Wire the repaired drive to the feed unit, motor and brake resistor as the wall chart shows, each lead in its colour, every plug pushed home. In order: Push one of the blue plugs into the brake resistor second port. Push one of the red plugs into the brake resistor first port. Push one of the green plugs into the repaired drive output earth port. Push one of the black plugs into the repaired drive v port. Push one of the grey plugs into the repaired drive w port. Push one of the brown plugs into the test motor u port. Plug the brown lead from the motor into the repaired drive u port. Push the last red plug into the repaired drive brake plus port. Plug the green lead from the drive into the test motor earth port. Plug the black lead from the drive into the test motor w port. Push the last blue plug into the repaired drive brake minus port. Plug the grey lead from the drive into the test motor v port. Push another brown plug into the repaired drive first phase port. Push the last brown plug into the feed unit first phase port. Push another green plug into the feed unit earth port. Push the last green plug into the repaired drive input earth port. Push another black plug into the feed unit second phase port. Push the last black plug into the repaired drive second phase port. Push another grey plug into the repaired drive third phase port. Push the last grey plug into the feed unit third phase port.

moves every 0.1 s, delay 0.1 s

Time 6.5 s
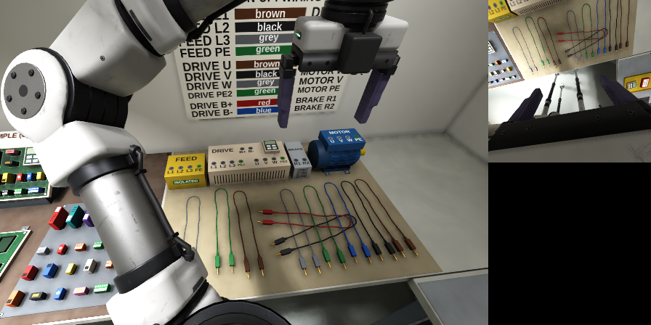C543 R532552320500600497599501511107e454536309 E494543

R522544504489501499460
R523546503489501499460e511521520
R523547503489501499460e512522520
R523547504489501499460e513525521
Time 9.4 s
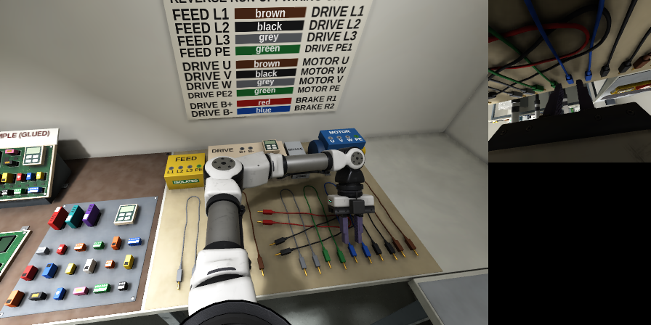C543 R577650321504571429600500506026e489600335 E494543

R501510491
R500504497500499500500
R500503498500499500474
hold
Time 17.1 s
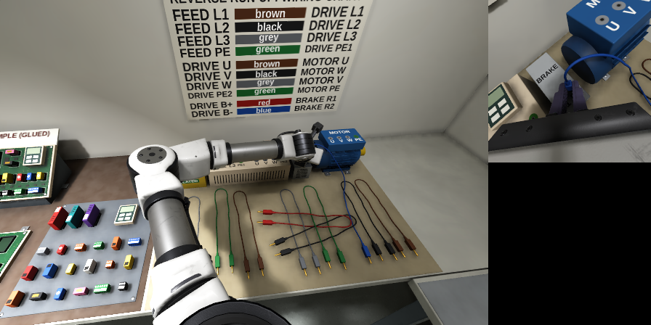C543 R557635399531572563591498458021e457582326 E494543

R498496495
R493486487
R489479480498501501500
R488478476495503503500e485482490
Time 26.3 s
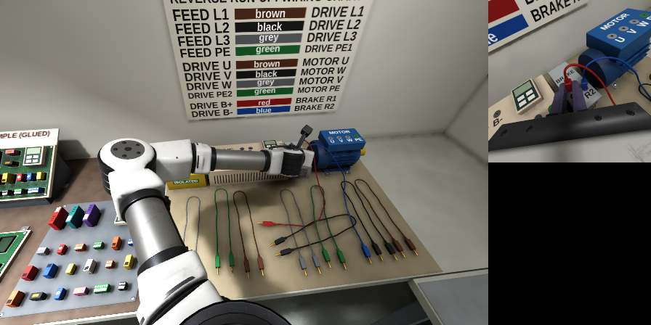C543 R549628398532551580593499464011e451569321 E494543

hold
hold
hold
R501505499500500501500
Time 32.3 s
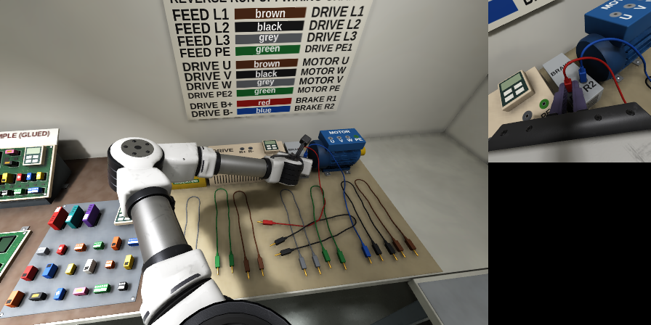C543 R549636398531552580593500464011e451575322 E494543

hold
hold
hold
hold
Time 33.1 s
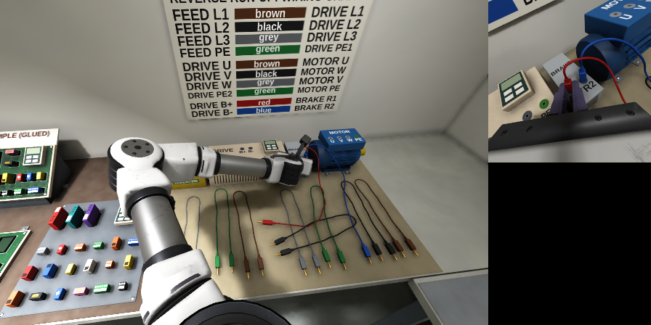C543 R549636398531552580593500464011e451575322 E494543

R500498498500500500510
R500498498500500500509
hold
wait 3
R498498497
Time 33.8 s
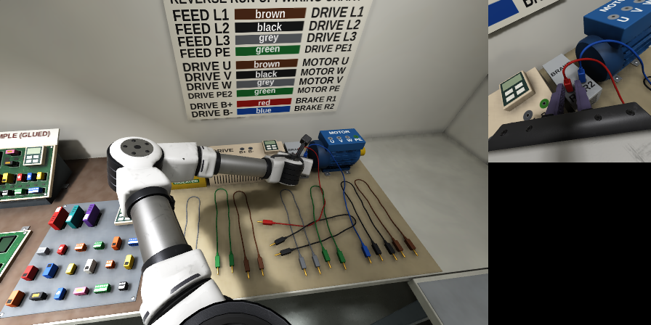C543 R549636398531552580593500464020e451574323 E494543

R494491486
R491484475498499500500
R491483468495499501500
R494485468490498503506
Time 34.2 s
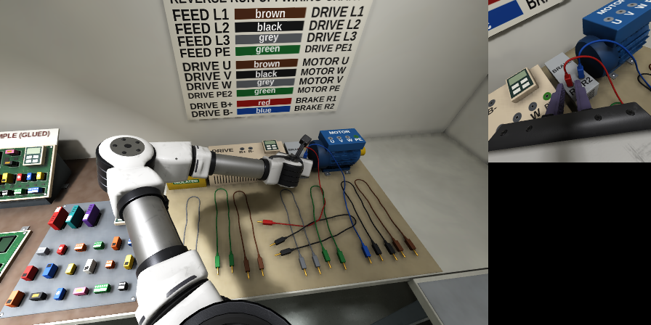C543 R547631390531553579593499465020e447568319 E494543

R498490470486496504500
R502493473483495504500
R504496476482496504500e509485501
R503497479482496504500e508494503
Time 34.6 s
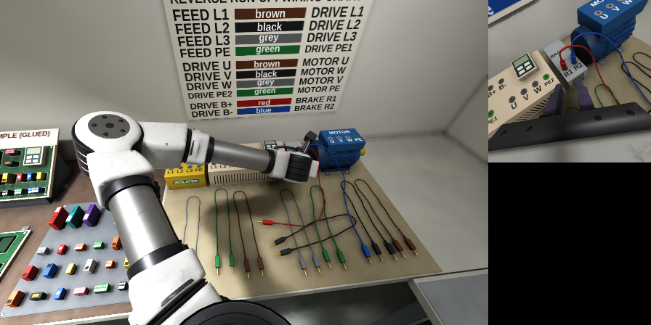C543 R546627377523570567595497470026e450556317 E494543

R504499480481495504500e508500506
R505498479481495504500e508506508
R505499479482496504500e510505508
R504499479482496504500e512499507
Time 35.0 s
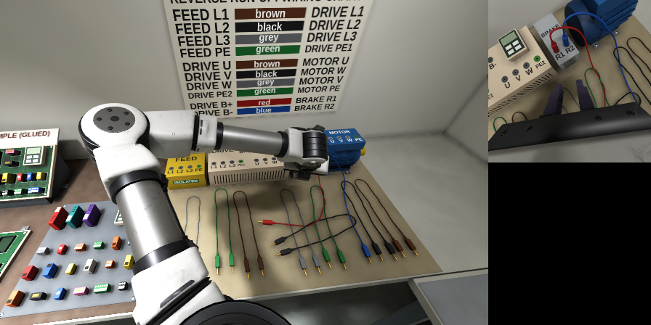C543 R548626368515587547597495478026e454557320 E494543

R504499479482496504500
R504500479482495504500
R504501480482495504500
R505503479481496503500
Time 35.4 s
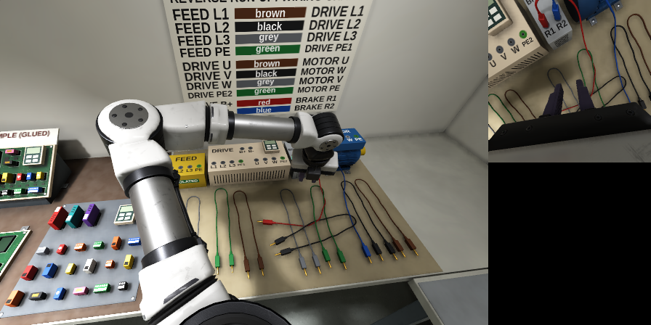C543 R550626359508597523599496485026e460556323 E494543

R505504479481496502500
R504505479482496502500
R504506479482496503500
R505508479482496503500
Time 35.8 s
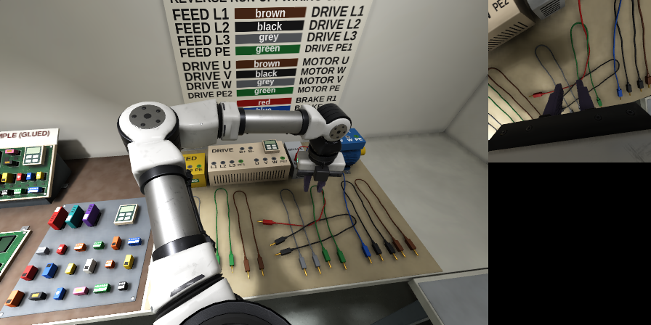C543 R552627350504600496600496492026e464561327 E494543

R505509479482495502500
R504510479482495501500
R505512478481496501500
R505514478481496501500
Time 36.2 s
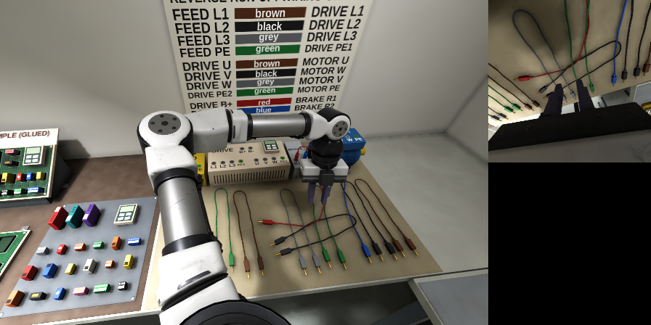C543 R554631341502595469600498500026e468569330 E494543

R505515478482495500500
R505515478482495500500
R504516479482496500500
R504516481483496500500
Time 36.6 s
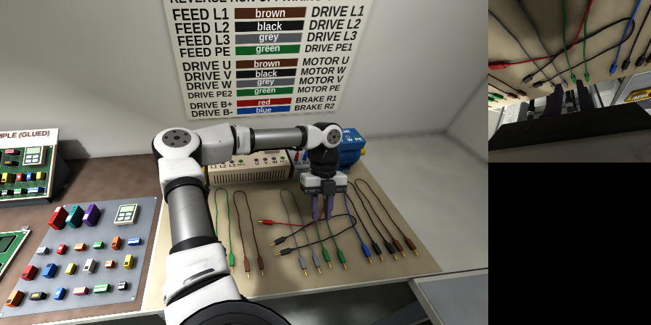C543 R556638331505583444600499508026e470580332 E494543

R504514484486496500500
R503510488491497500500
R501504494496499500500
R500501499
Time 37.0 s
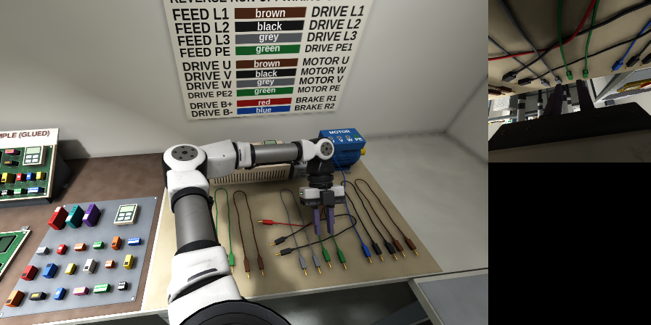C543 R557643325508572431599501512026e470587332 E494543

hold
hold
R501506493
R501513486500499500500
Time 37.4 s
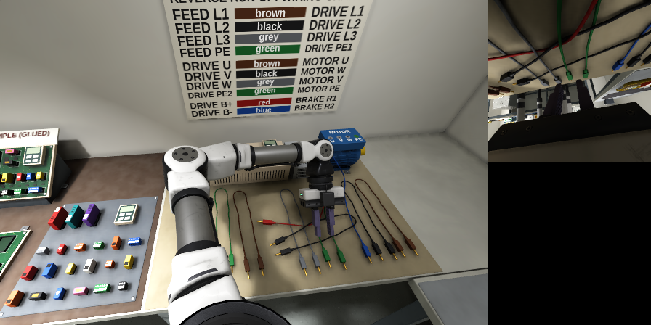C543 R558644324508572431599501512026e470588332 E494543

R501516483
R501515484e496506498
R502514484e498503499
R502513486
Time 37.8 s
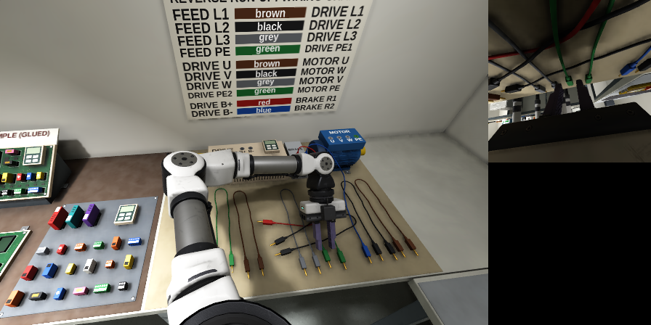C543 R558651317509571431599501513026e469591331 E494543

R501507492
hold
R500500500
R500500500500499500474
hold
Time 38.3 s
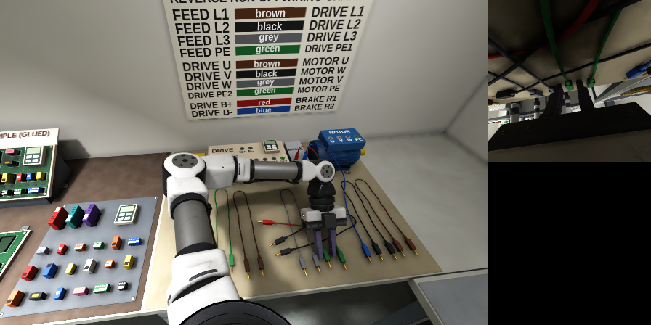C543 R559653315509571431599501513026e469592331 E494543

hold
hold
hold
hold
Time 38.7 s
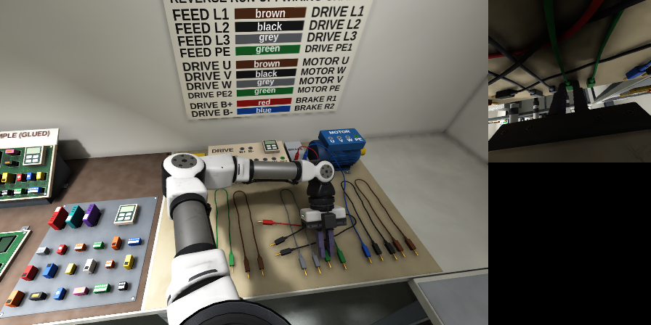C543 R558653315509571431599501514011e469592331 E494543

hold
hold
R499486504505502499500
R497472510510503498500
R495465516514503498500
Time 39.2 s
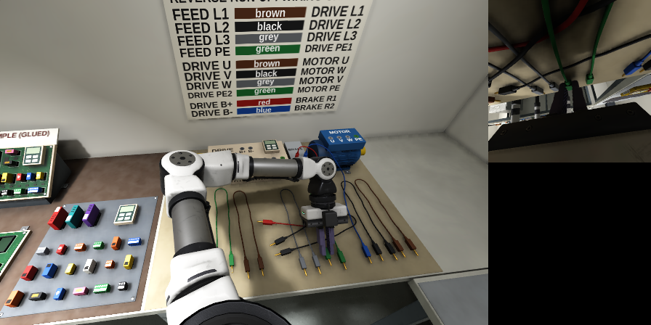C543 R558647317509576436599498511011e467586331 E494543

R494464520515504498500
R493468524516504498500
R492474527517504498500
R491479530517504498500
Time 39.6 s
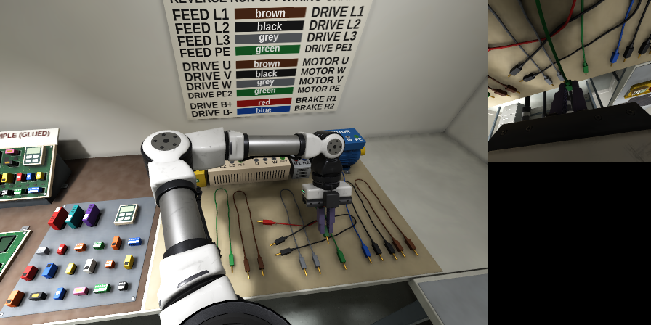C543 R555633327508589456600493505011e463573329 E494543

R491483532517504498500
R491486533517505498500
R491487534518505498500e489480491
R490487534518504497500
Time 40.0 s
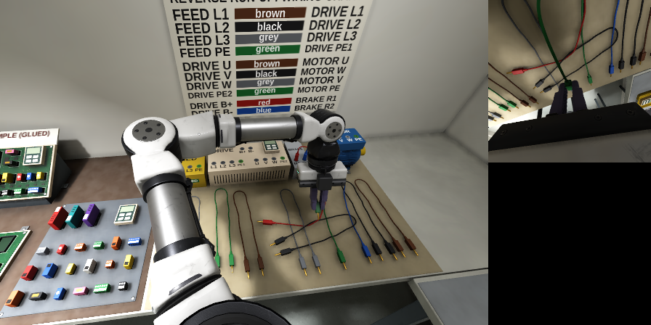C543 R551627341509597479599490496011e460565326 E494543

R490487534517504497500
R491487534517504498500
R491488534518504498500
R490487534518504498500
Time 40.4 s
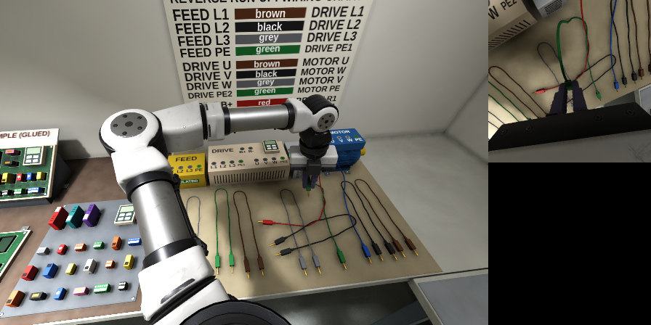C543 R547621356512599505599489487011e455560322 E494543

R490487534517504497500
R491487534517504497500
R491487534518504498500
R490487534518504498500
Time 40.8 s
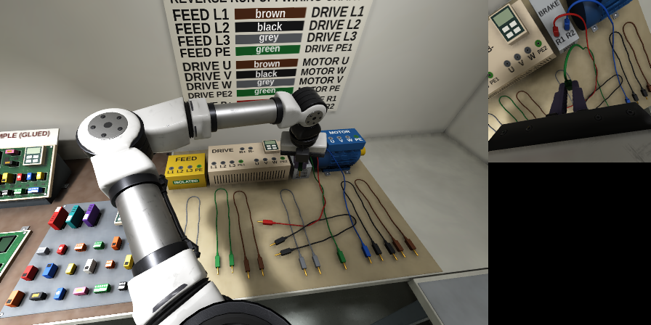C543 R542615370516594529597490478011e450558318 E494543

R491487534517504498500
R491487534517504498500
R491487534518504497500
R490491533518504497500
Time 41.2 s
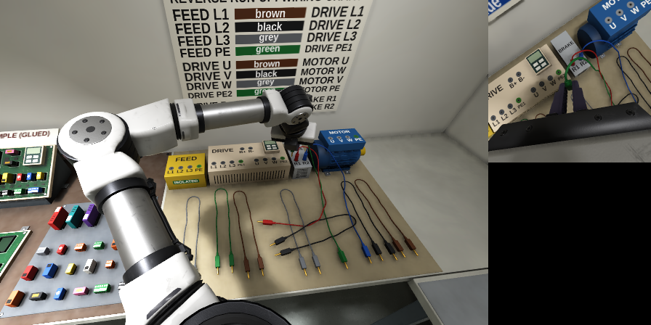C543 R538610385521583551595494470011e445558314 E494543

R491497531517504498500
R495512523514504498500
R498526513510503498500
R499531505505501499500
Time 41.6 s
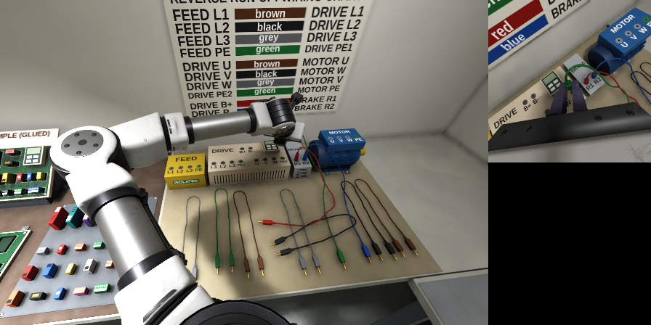C543 R536614395527571565593498464011e441565313 E494543

R500527501502500500500
R500516500
R500506500
hold
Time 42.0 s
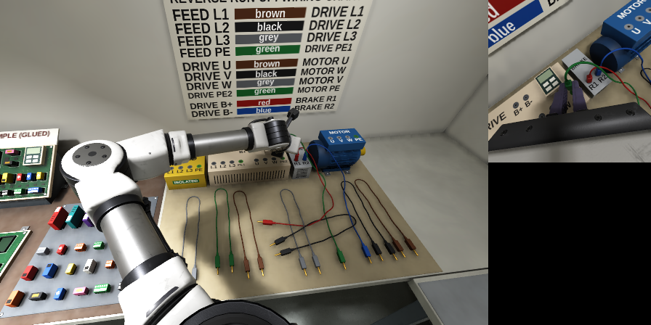C543 R536622396527569567593499464011e441570314 E494543

hold
R500504500
R500509500500500501500
R501511500
R501510500500500501500
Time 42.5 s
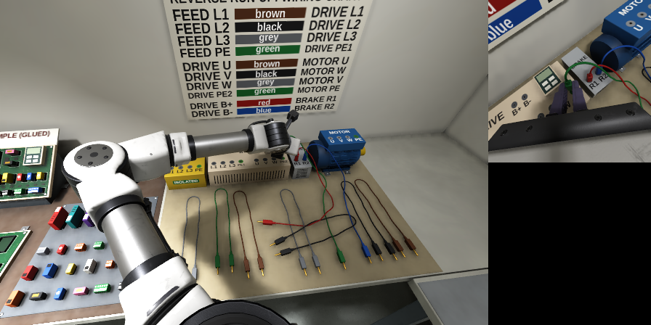C543 R536624396526570567593500464011e441572315 E494543

R500508500
R500507500
R500507499
R501508499
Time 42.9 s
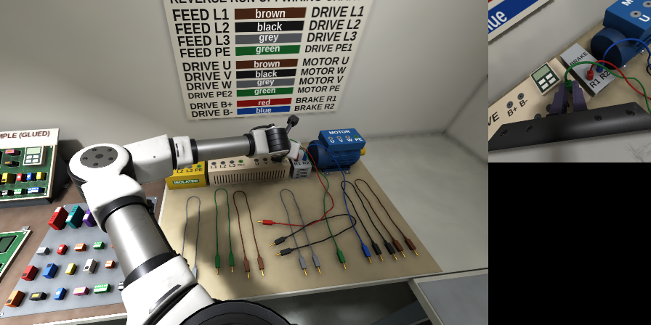C543 R536628396526570567593500464011e442573315 E494543

R500505500
hold
R500503500
hold
R500504500
R500508500498500501500
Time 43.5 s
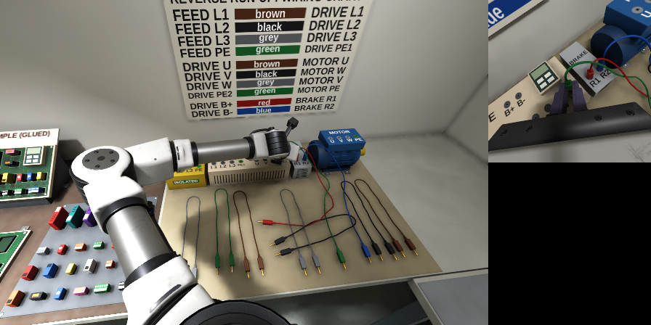C543 R536629396526569567593500464011e442574315 E494543

R501513501
R501515501
R501515501498500500500
R501517501
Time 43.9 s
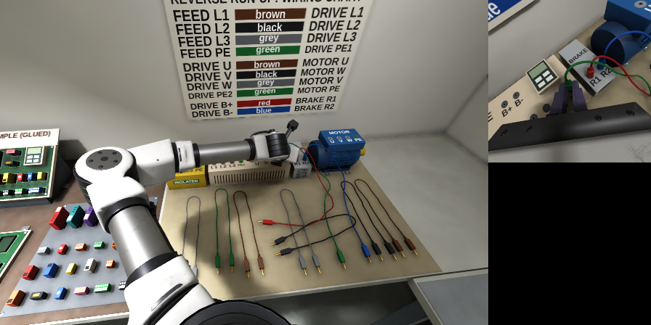C543 R536631396526569567593501464011e442576316 E494543

R501517502497500501500
hold
R501513502
R501509501
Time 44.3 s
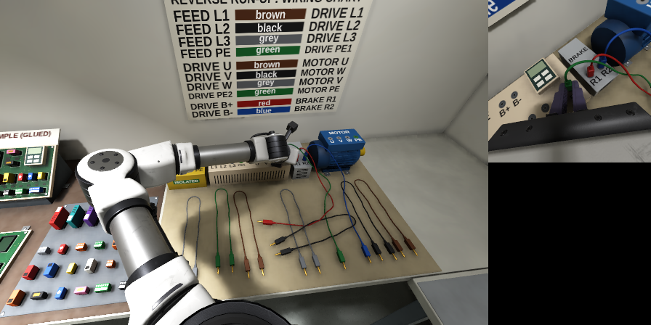C543 R536632397526569567593500464011e442576317 E494543

R500505500498500500500
R500501500499500500500
R500499499
R500498499
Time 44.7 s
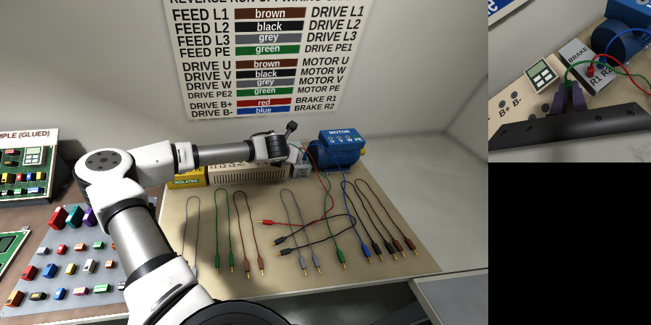C543 R536632396526570567593500464011e442575315 E494543

hold
hold
R500498499500500500510
R500498499500500500509
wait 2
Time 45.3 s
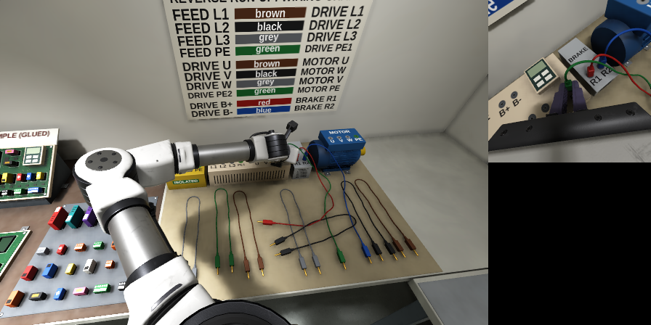C543 R536631396526570567593500464018e442575315 E494543

hold
hold
R498495495
R495485486
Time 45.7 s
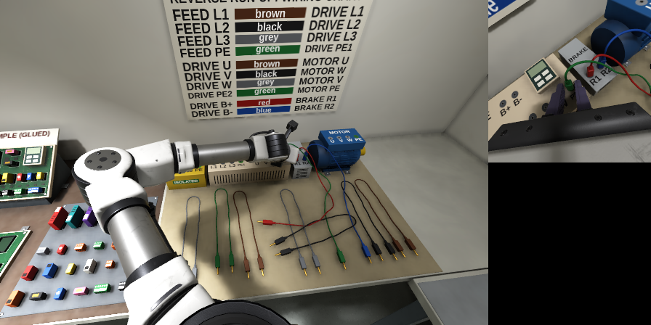C543 R535630395526570567593500464020e441574315 E494543

R492478478498501501500e490484488
R492479472495502504500e490478487
R494485471491504506506
R497492473487506508500
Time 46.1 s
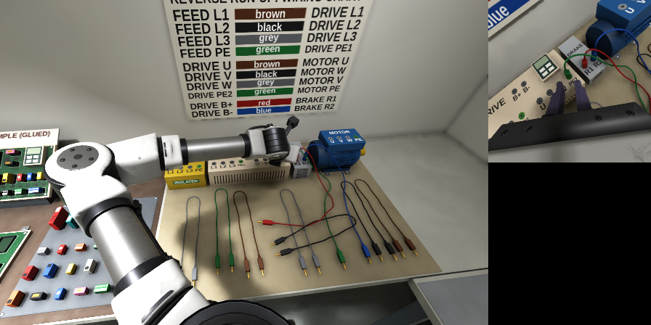C543 R533622384524576561592502461020e438566310 E494543

R499497476486507509500
R501500478485507510500
R501502479485506510500
R502502480485506510500
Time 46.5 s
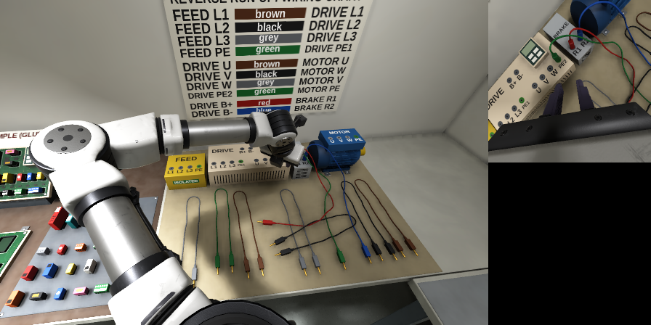C543 R533622374518590541587505451026e442557311 E494543

R501502480485507509500
R501503480486507509500
R501504480486507510500
R502504480486506511500
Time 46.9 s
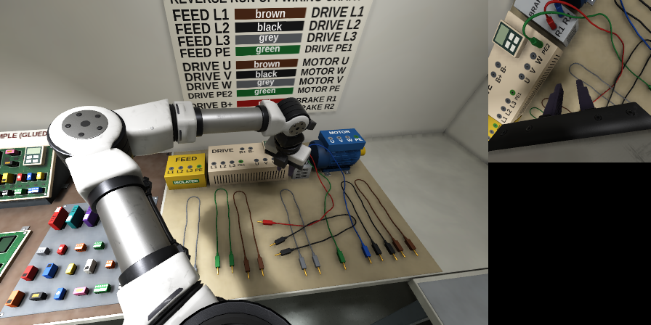C543 R533623365508598519581505441026e448554315 E494543

R502505479486506511500e518503514
R501506479486507511500e517513516
R501508479486507511500e518513516
R502510479487506511500e521508515
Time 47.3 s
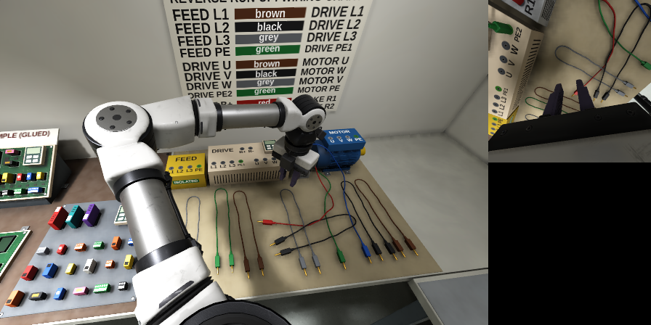C543 R534625356492600498574504432026e456557321 E494543

R502510480487506512500
R502511480487507512500
R501513479488507512500
R501514479488507513500e527503512
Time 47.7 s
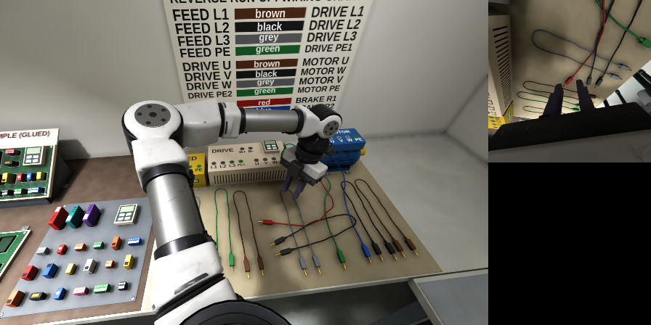C543 R535630347474595481566503425026e466559328 E494543

R502514479489507513500e532501512
R502515479489507513500e531504511
R501517479489506514500e530511511
R502518479490507514500e530517511
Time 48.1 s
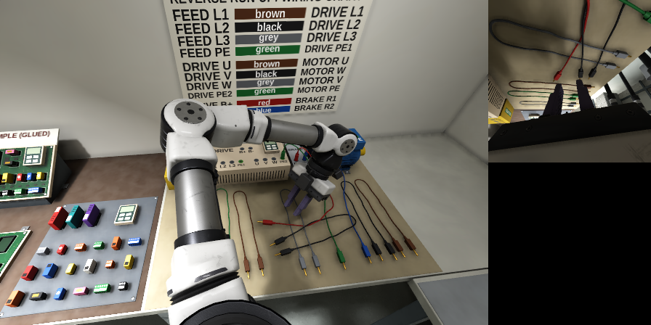C543 R535637338454583470557502418026e480562333 E494543

R502517482491506512500e530514509
R501514485493505510500e527508506
R501509490495503506500e517504503
R501504495498502502500
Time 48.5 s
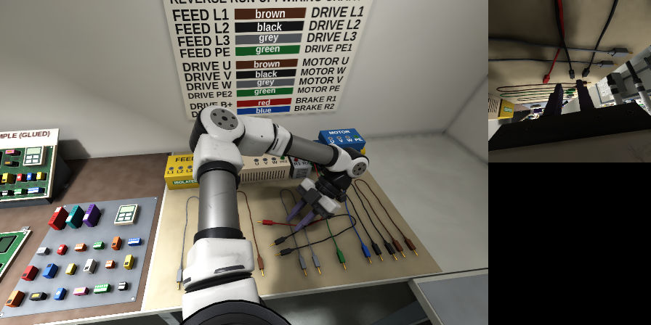C543 R536643331440572465551501414026e490566335 E494543

hold
R500500500500500500500
hold
R497503499
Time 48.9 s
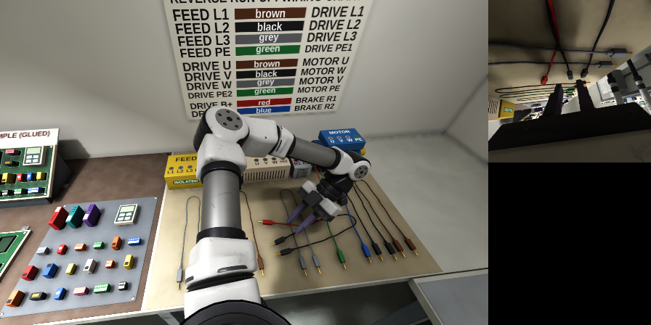C543 R536643331439571465550500414026e491566335 E494543

R491510495500501500500
R486515492500502500500
R484516492500503500500
R485515493
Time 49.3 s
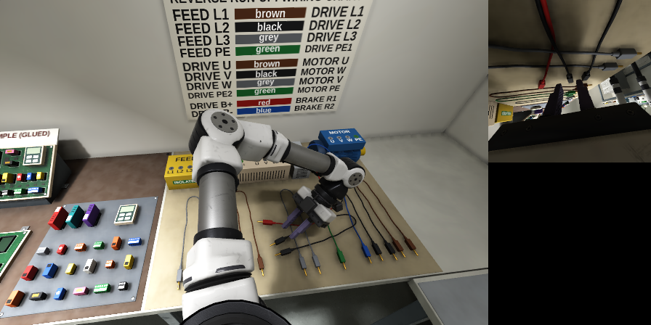C543 R531648328438571467548501412026e487568335 E494543

R486514492500502500500
R489510494
R495505497
hold
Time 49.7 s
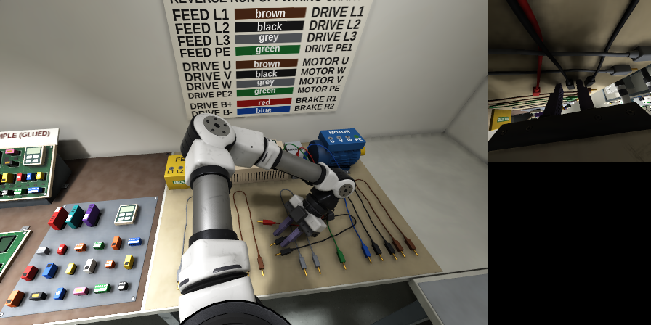C543 R527653326438571468546501411026e484570335 E494543

hold
R500500500500500500474
hold
hold
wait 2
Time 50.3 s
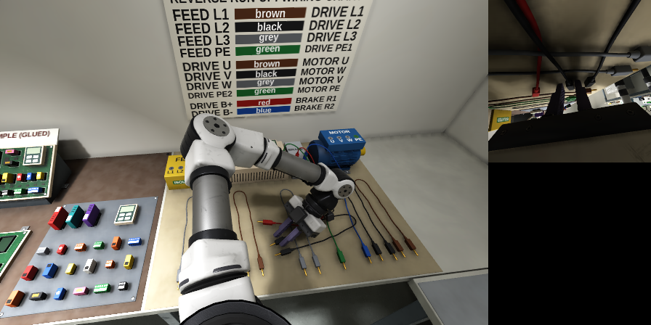C543 R527653326438571468546501411012e484570335 E494543

hold
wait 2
R500486505504498497500
R499472511508496493500
R498465515511494490500
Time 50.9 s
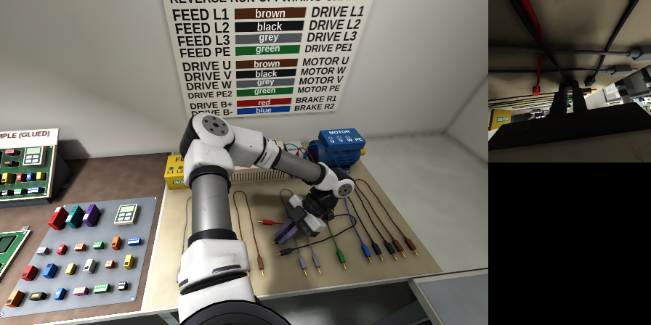C543 R527649327440574470548503412011e480565333 E494543

R498466518512493489500
R498470522513493489500e474471483
R498476524513493489500e474478483
R497481525513493489500e471496486
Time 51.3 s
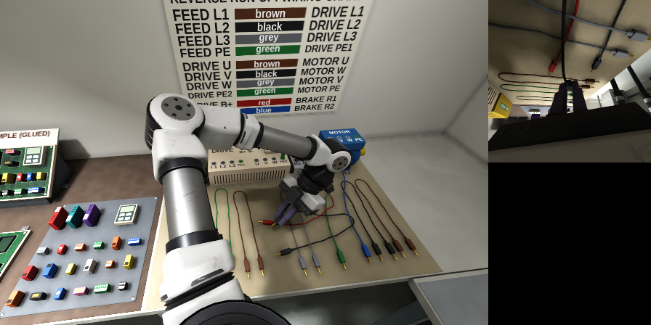C543 R526635336456588480557510419011e468553326 E494543

R497485526513493489500e470505488
R497488527513493489500e473502487
R497489527513493489500
R497490527513493489500e477503487
